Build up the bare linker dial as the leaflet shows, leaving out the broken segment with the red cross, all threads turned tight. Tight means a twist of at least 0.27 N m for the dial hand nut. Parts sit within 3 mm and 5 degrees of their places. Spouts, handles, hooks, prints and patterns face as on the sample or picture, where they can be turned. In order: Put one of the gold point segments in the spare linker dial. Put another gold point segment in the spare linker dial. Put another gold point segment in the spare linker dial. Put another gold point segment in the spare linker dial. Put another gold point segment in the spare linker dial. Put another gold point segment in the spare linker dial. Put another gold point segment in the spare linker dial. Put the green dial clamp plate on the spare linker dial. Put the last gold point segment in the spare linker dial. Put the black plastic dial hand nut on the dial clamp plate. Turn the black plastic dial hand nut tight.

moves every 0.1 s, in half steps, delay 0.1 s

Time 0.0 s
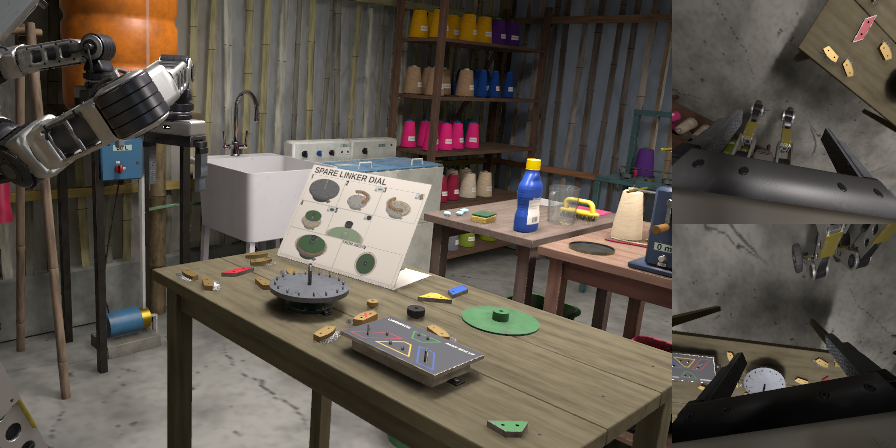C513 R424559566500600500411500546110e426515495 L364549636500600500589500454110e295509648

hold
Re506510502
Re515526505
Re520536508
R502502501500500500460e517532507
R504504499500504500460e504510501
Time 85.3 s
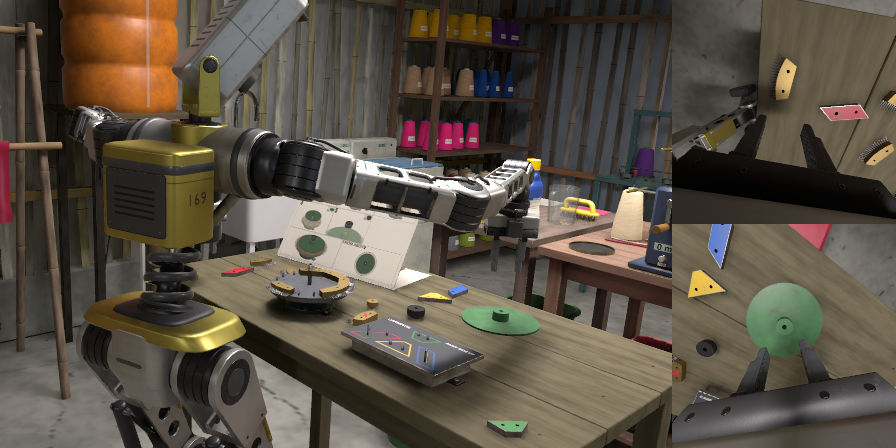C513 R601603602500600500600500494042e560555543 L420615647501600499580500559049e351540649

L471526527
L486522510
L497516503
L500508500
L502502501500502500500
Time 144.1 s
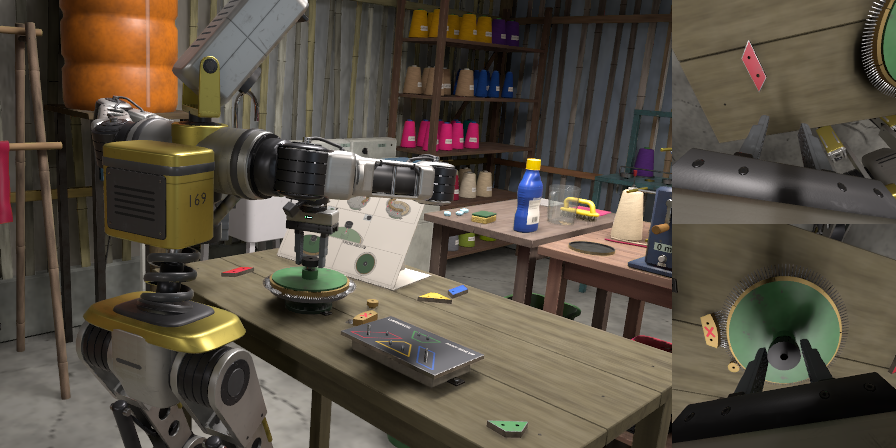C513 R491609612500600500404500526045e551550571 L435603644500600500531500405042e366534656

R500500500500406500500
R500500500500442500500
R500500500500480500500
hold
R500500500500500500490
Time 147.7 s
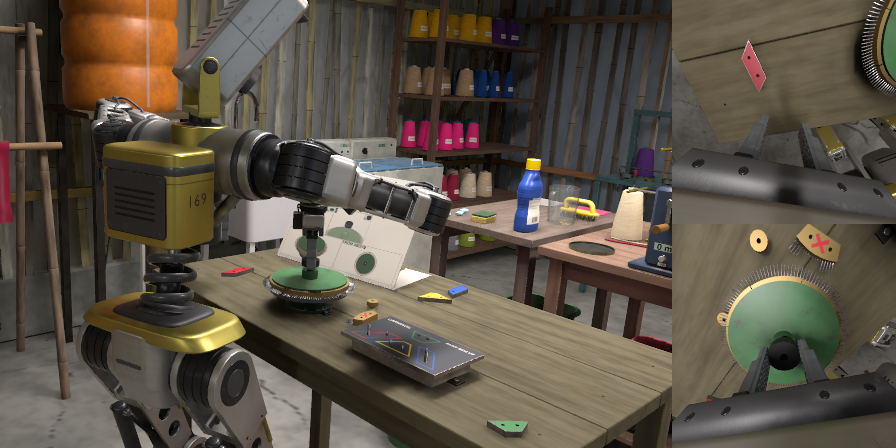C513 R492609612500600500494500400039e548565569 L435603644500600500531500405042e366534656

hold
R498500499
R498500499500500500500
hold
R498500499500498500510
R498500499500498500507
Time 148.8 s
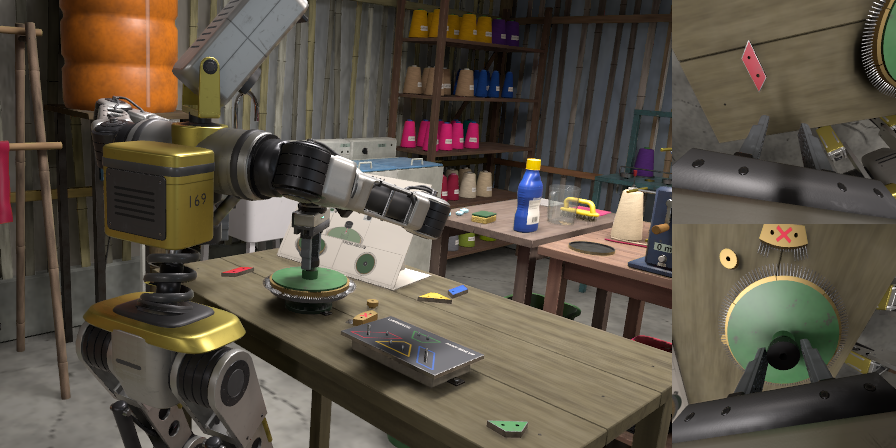C513 R491609612500600500469500405046e548566569 L435603644500600500531500405042e365534656

R500500500500396500500
R500500500500394500500
R500500500500392500500
R500500500500392500500
R500500500500392500500
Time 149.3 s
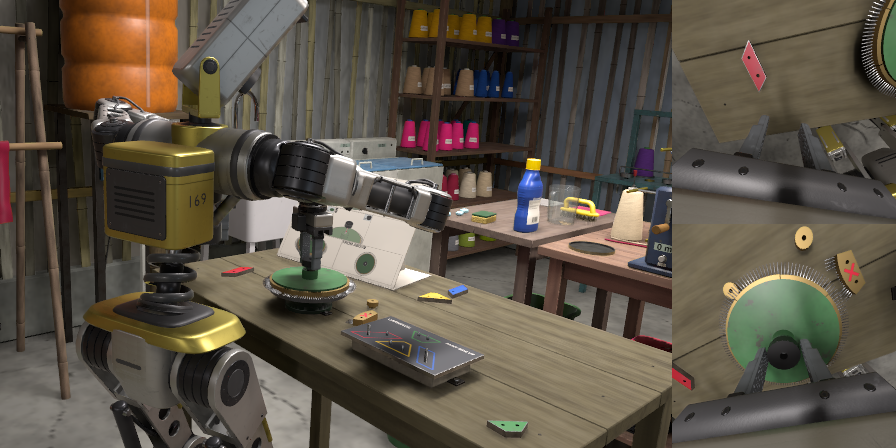C513 R491609612500600500558500418046e549563570 L435603644500600500531500405042e365534656

R500498500500392500500e506478502
R500500500500392500500
R500500500500392500500
R500500500500392500500
R500500500500392500500
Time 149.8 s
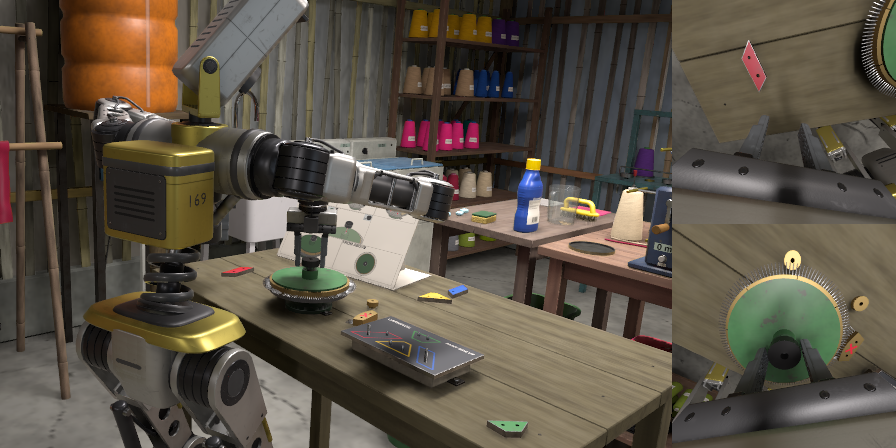C513 R491609612500600500600500507046e550558570 L435603644500600500531500405042e365534656

R500500500500392500500
R500500500500392500500
R500500500500392500500
R500500500500392500500
R500500500500392500500
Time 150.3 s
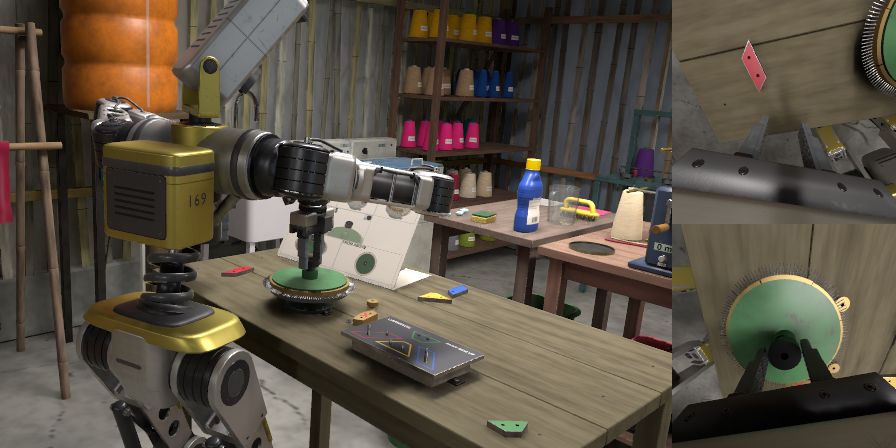C513 R491609612500600500555500584046e550555571 L435603644500600500531500405042e366534656

R500500500500392500500
R500500500500392500500
R500500500500392500500
R500498500500392500500
R500500500498392499500
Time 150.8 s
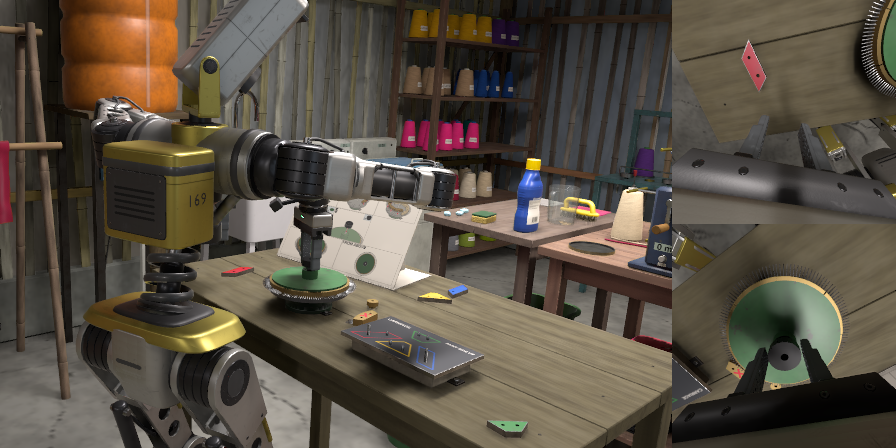C513 R491609612500600501448500585046e551553571 L435603644500600500531500405042e366534656

R500500500498392499500e498484506
R500500500500392500500
R500500500500392500500
R500500500500400500500
R500500500500438500500
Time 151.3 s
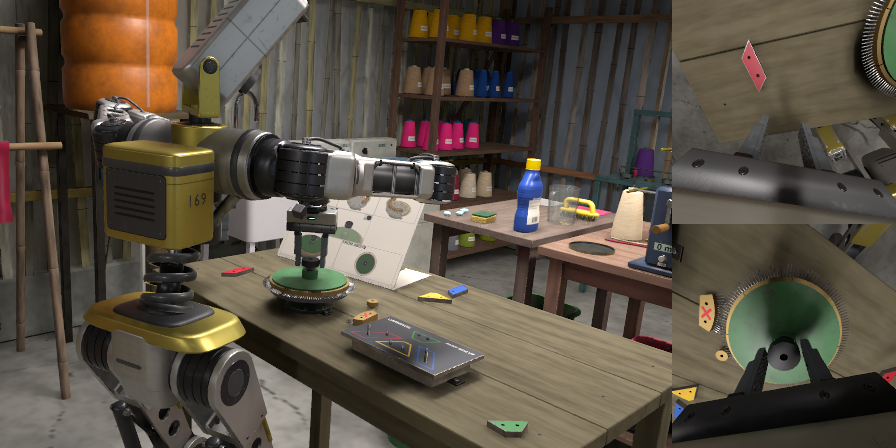C513 R491609612500600500400500500046e551550571 L435603644500600500531500405042e366534656

R500500500500478500500
hold
R500500500500500500490
hold
hold
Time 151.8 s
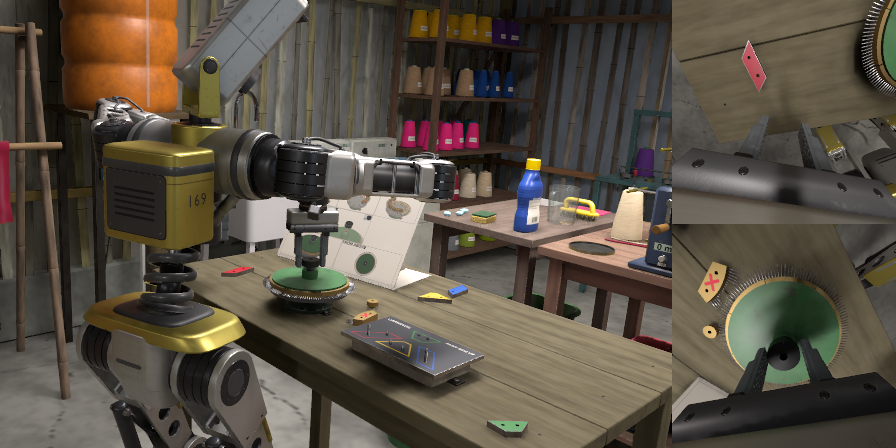C513 R491609612500600500404500472039e551549571 L435603644500600500531500405042e365534656

hold
R498500499500508500495
R498500499500546500500
R498500499500586500500
R498500499500604500500
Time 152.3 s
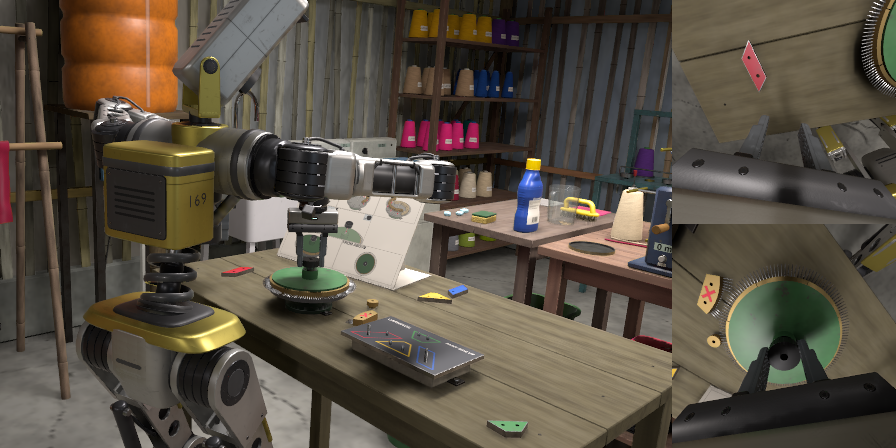C513 R491609612500600500400500495039e551550571 L435603644500600500531500405042e366534656

R500500500500610500500
R500500500500610500500
R500500500500608500500e501504498
R500500500500608500500
R500500500500608500500
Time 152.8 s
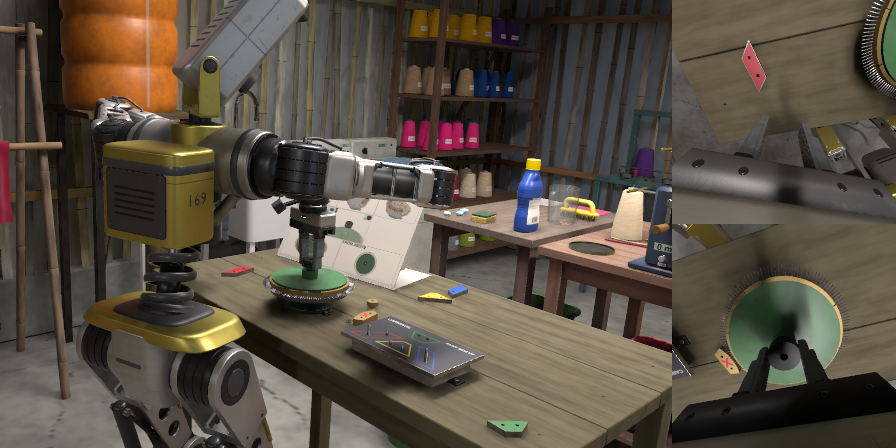C513 R491609612500600500444500583039e551552571 L435603644500600500531500405042e365534656

R501500498500608500500
R501500498500608500500
R501500498500608500500
R501500498500608500500
R501500498500608500500
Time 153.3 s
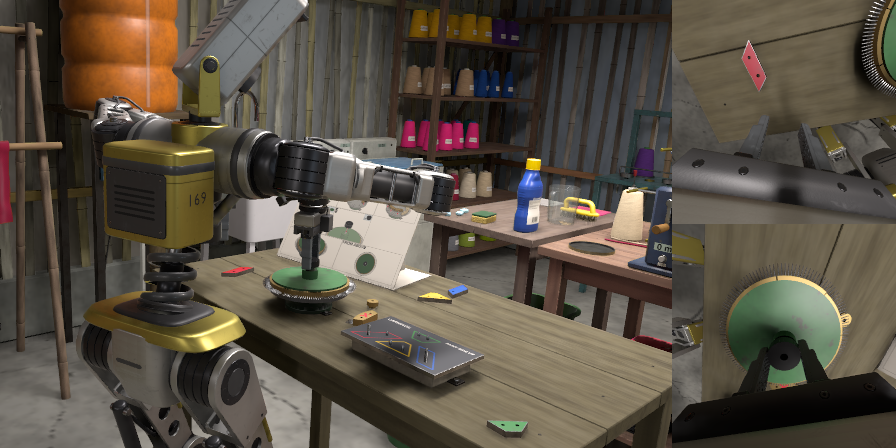C513 R491609612500600500542500591039e550555571 L435603644500600500531500405042e366534656

R501500498500608500500e501506498
R501500498500608500500
R501500498500608500500
R499500498500608500500
R499500498500608500500
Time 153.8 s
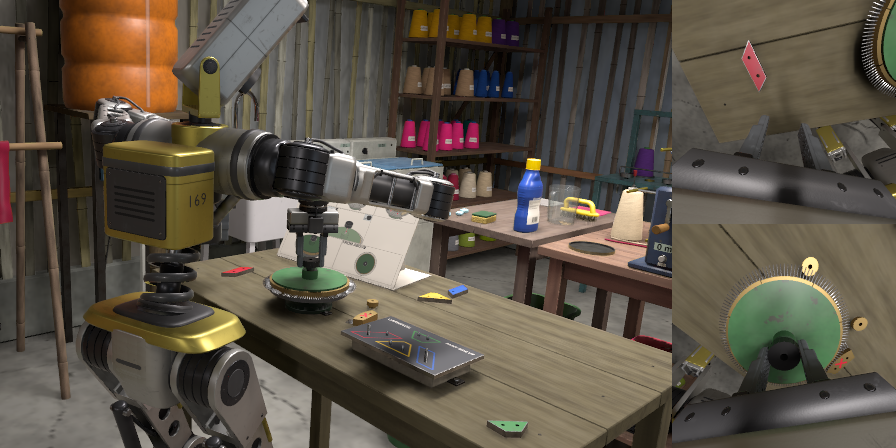C513 R491609612500600500599500511039e550558570 L435603644500600500531500405042e366534656

R499500498500608500500
R499500498500608500500
R499500498500608500500
R499500498500608500500
R499500498500608500500e496510499
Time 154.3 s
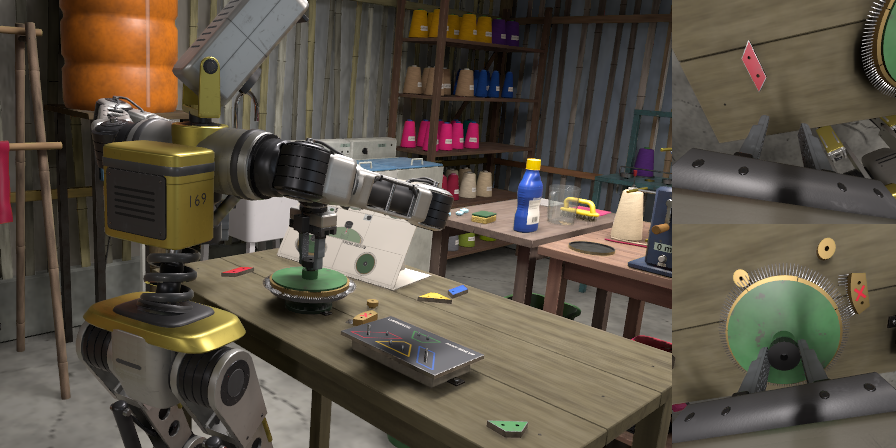C513 R491609612500600500561500421039e549562569 L435603644500600500531500405042e366534656

R499500498500608500500
R499500498500608500500
R499500498500600500500
R498500499500562500500
hold
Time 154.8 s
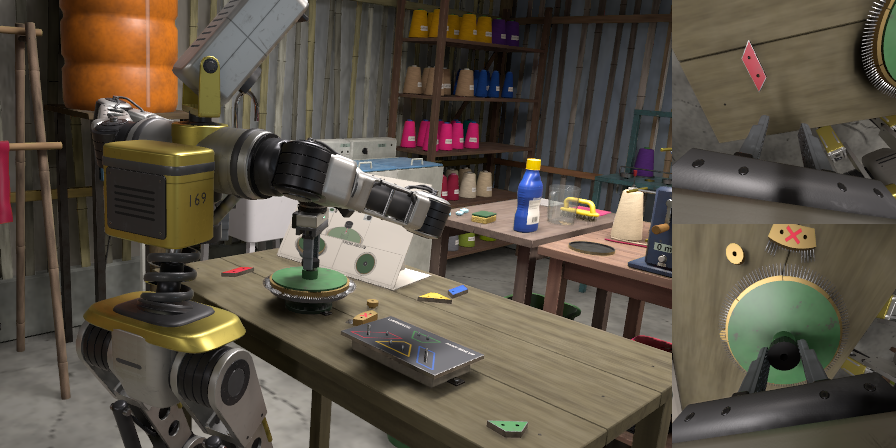C513 R492609612500600500470500404039e548566569 L435603644500600500531500405042e366534656

hold
R498500499500500500500
hold
R498500499500500500510
R498500499500500500507
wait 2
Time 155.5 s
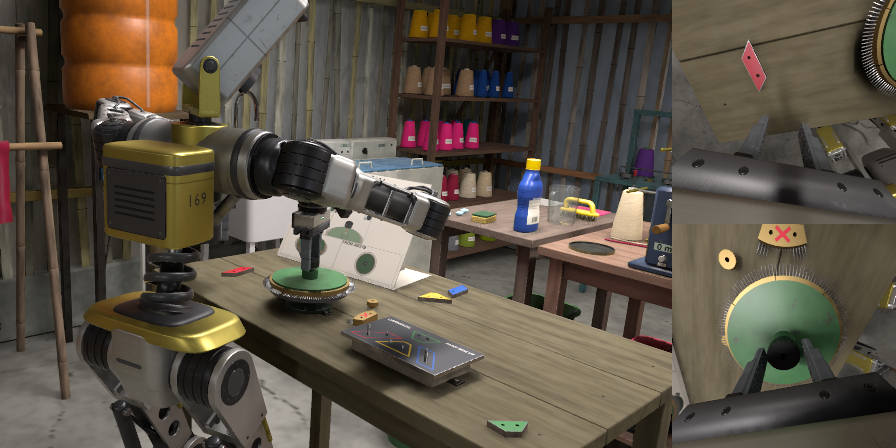C513 R491609612500600500466500406046e548567569 L435603644500600500531500405042e366534656

R500500500500492500500
R500500500500456500500
R500500500500418500500
R500500500500402500500
R500500500500398500500
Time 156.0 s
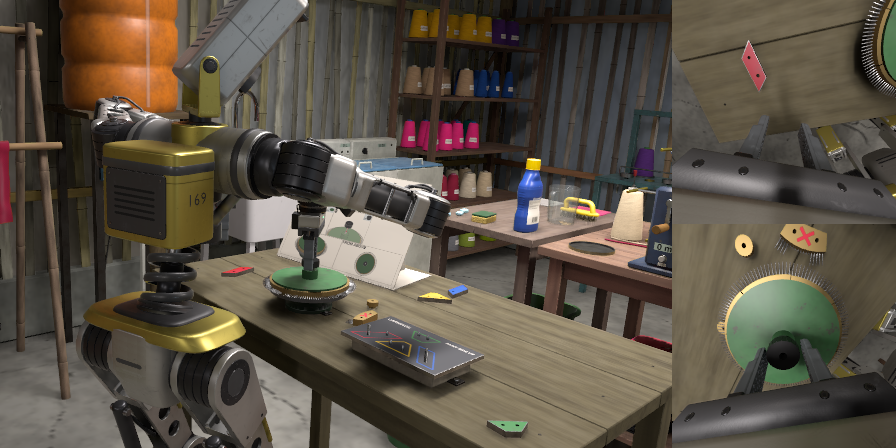C513 R491609612500600500498500400046e548565569 L435603644500600500531500405042e366534656

R502500501500398500500
R502498501500398500500
R500500500500398500500
R500500500500398500500
R501500498500398500500e503480503
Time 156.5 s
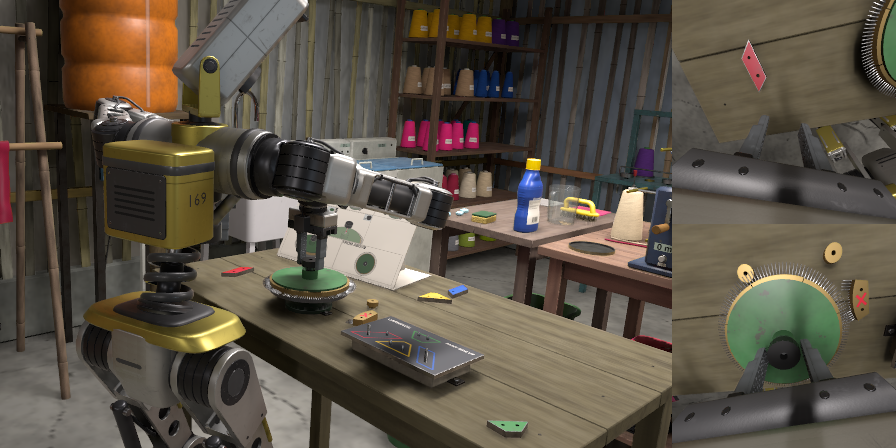C513 R491609612500600500581500442046e549562570 L435603644500600500531500405042e366534656

R500500500500398500500
R500500500500398500500
R500500500500398500500
R500500500500398500500
R500500500500400500500
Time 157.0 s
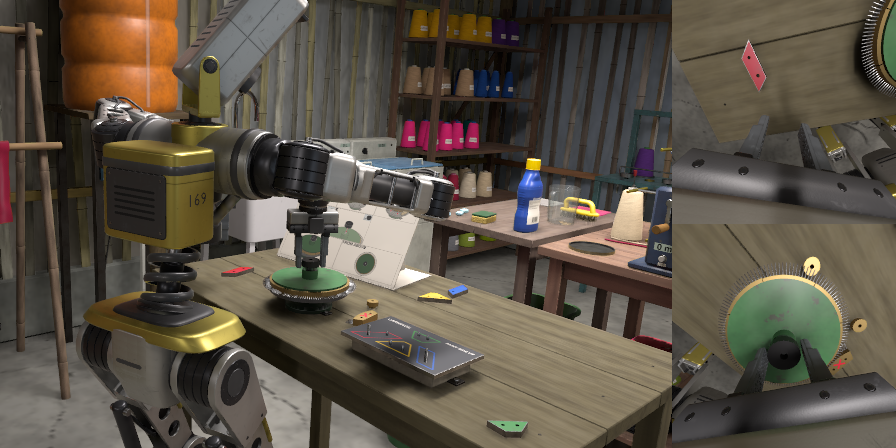C513 R491609612500600500594500534046e550558570 L435603644500600500531500405042e366534656

R500500500500400500500
R500500500500398500500
R498500499500398500500
R500498500500398500500
R500500500500398500500
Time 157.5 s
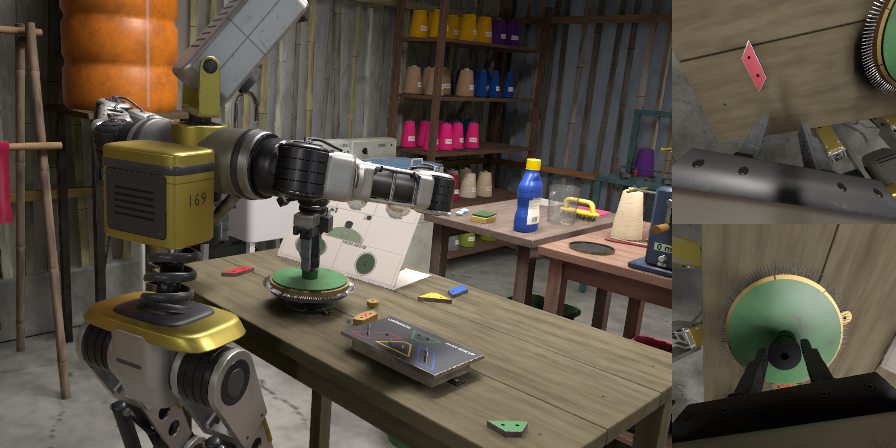C513 R491609612500600500526500596046e550555571 L435603644500600500531500405042e366534656

R500500500500398500500
R500500500500398500500
R500500500500398500500
R500500500498398499500
R500500500498406499500e498484506
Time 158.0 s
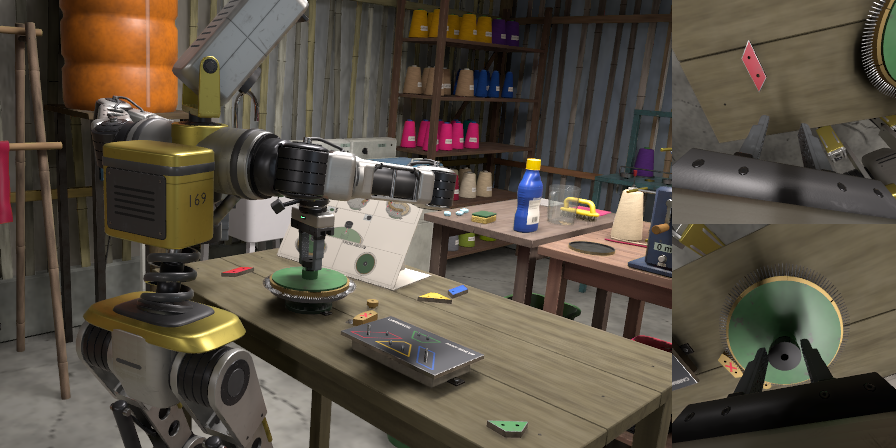C513 R491609612500600500443500582046e551553571 L435603644500600500531500405042e366534656

R500500500500442500500
R500500500500478500500
R500500500500496500500
R500500500500500500489
hold
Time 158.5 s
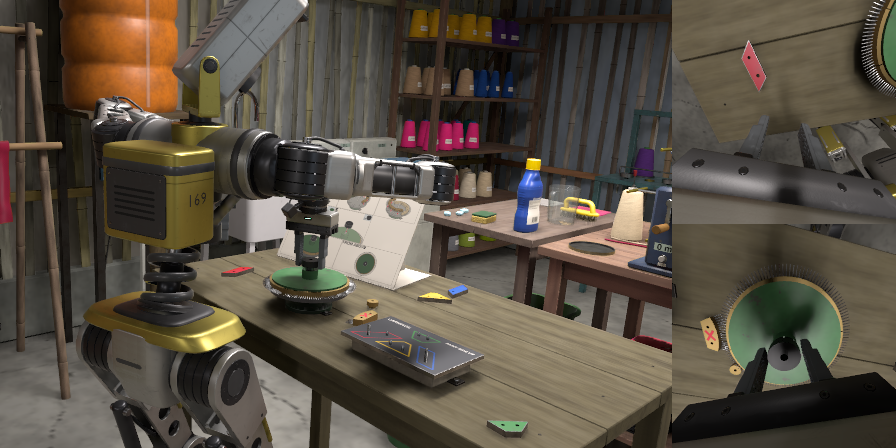C513 R491609612500600500408500539046e551550571 L435603644500600500531500405042e366534656

hold
hold
R500500500500508500495
R500500500500544500500
R500500500500582500500
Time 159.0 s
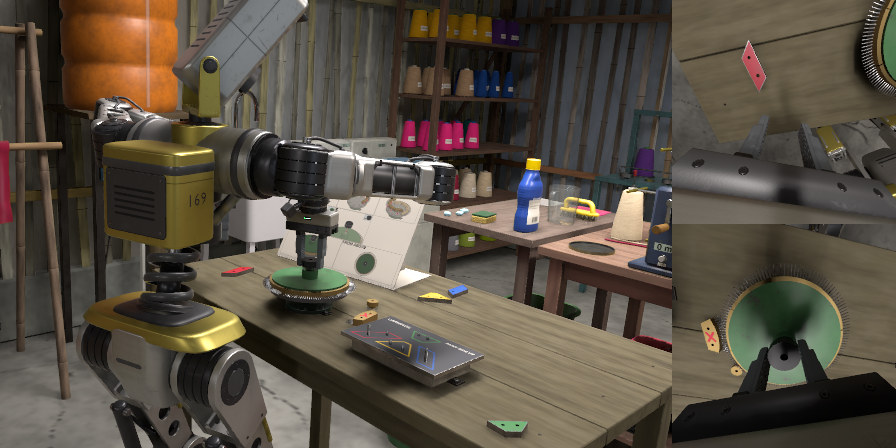C513 R491609612500600500411500546039e551551571 L435603644500600500531500405042e366534656

R500500500500598500500
R500500500500600500500
R500500500500600500500
R500500500500602500500
R501500498500602500500
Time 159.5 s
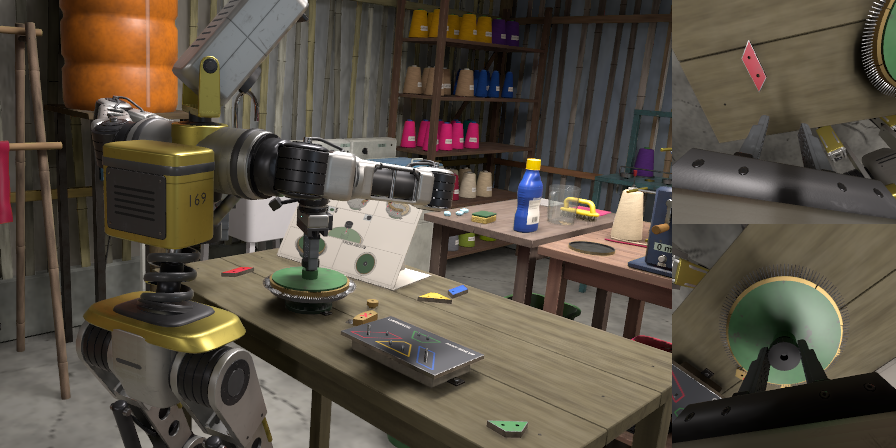C513 R491609612500600500473500596039e550553571 L435603644500600500531500405042e366534656

R501500498500602500500
R501500498500602500500
R501500498500600500500e501504498
R501500498500600500500
R501500496500602500500
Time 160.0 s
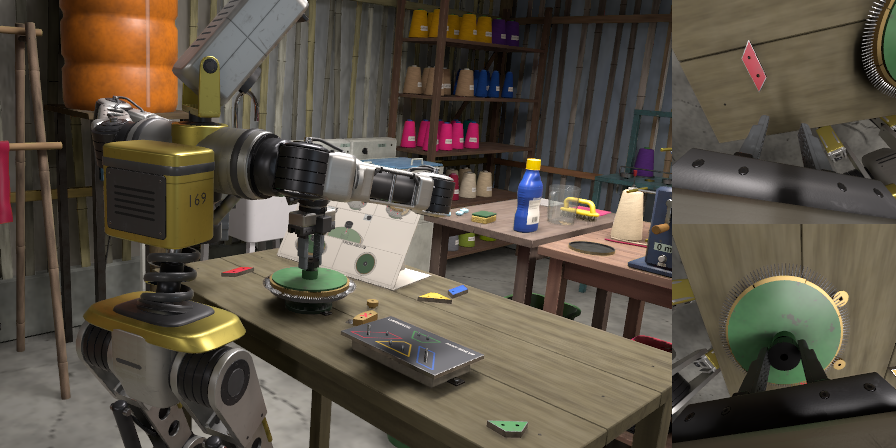C513 R491609612500600500564500577039e550556571 L435603644500600500531500405042e366534656

R501500496500602500500
R501500496500600500500
R499500496500600500500
R499500496500602500500
R499500496500602500500
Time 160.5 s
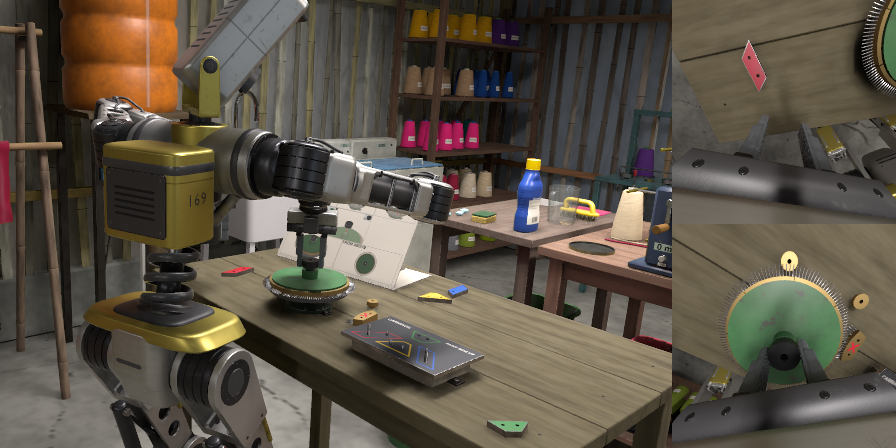C513 R491609612500600500598500482039e550559570 L435603644500600500531500405042e366534656

R499500496500600500500
R499500498500600500500
R499500498500594500500e498508499
R497500497500562500500
hold
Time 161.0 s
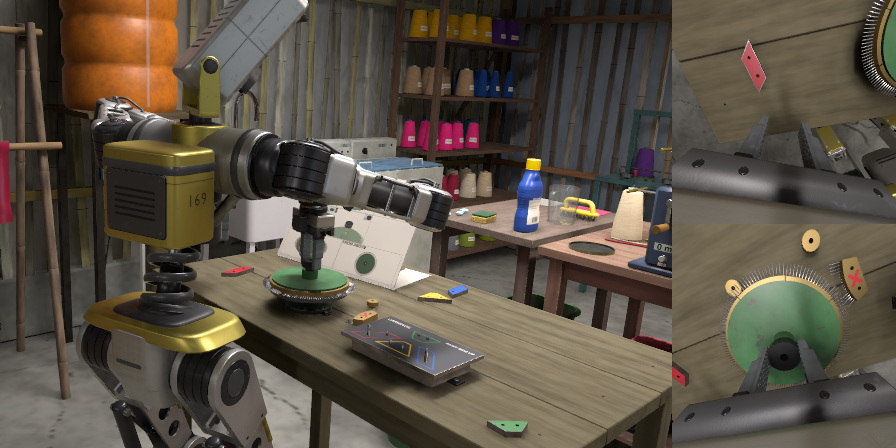C513 R492609612500600500551500414039e549563569 L435603644500600500531500405042e366534656

R499500498500512500500
hold
R499500498500510500514
hold
hold
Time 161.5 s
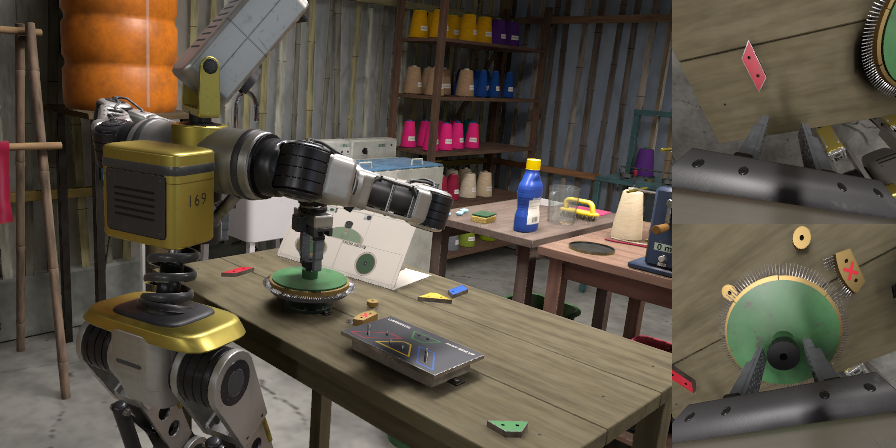C513 R491609612500600500547500412053e549563569 L435603644500600500531500405042e366534656

hold
hold
hold
R500494500
R500484500
R501464498
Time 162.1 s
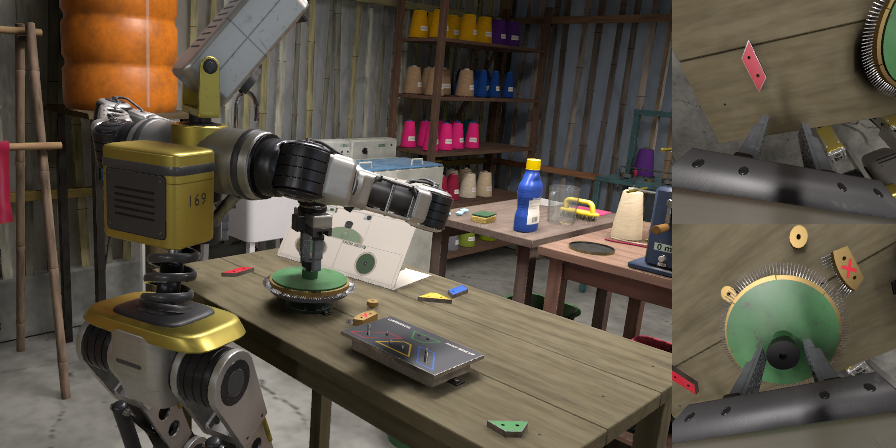C513 R491609612500600500544500410053e549563569 L435603644500600500531500405042e365534656

R504446493
R513438477e517448491
R523438459e527440473
R533444441e532456451
R540454431e536470431
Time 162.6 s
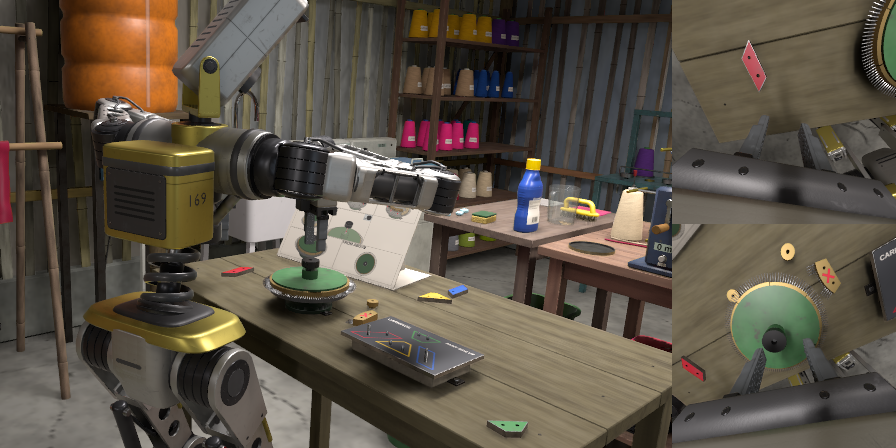C513 R494595607500600501544500410053e553553567 L435603644500600500531500405042e366534656

R540462433e534458425
R532468443e525460432
R522478463
R512488481
R505496491
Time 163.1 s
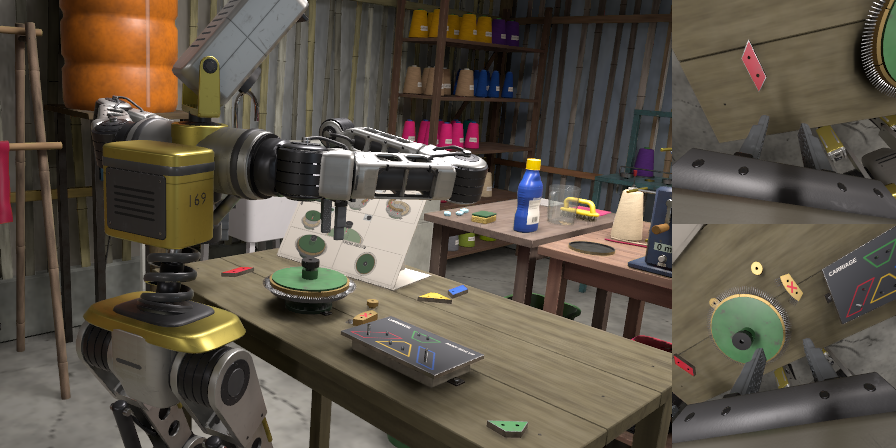C513 R503585591500600501544501410053e560544549 L435603644500600500531500405042e365534656

hold
hold
hold
hold
hold
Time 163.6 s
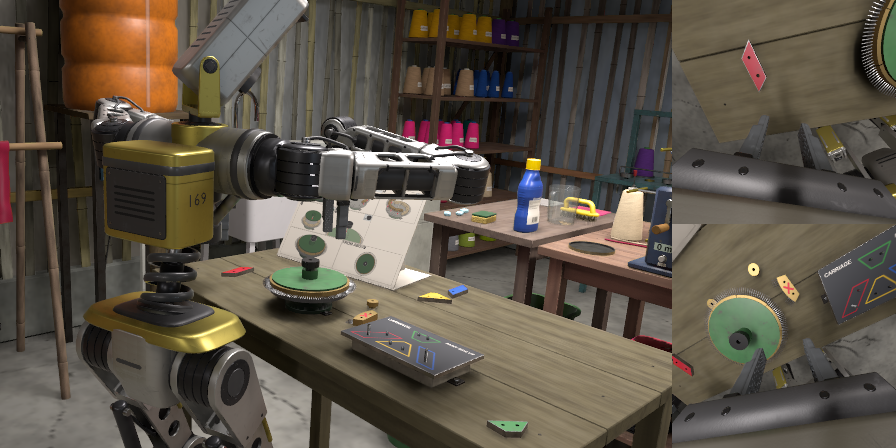C513 R503584590500600500544500410053e561544548 L435603644500600500531500405042e366534656

hold
hold
hold
hold
hold
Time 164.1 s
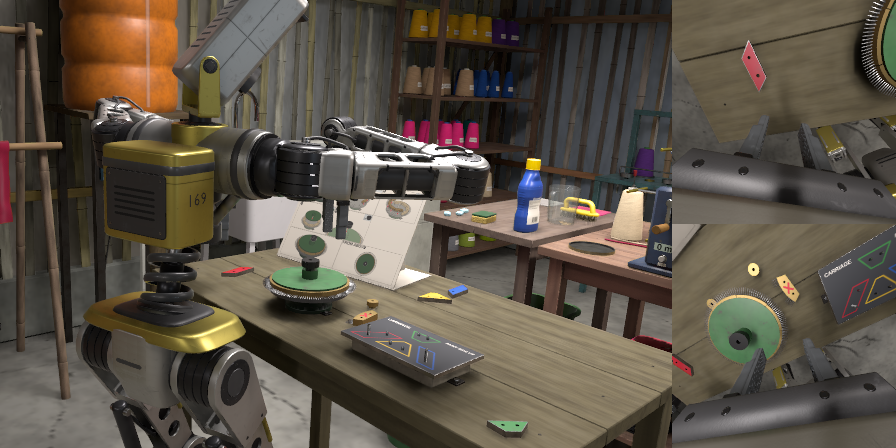C513 R503584590500600500544500410053e561544548 L435603644500600500531500405042e366534656

done
